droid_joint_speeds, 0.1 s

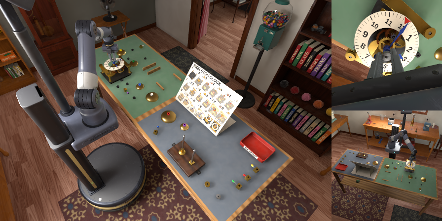R joints -50 50 66 0 65 -1, 413 424 160, 0 0 -100, 78 -63 0, 19. Torso joints 577. Base. Camera -60 -873 1099, 39 51 -77, 79 -61 -1

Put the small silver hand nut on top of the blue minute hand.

[0.00, 0.04, 0.01, 0.00, -0.04, 0.17, 0.90, 0.000, 0.000, 0.000, 0.00]
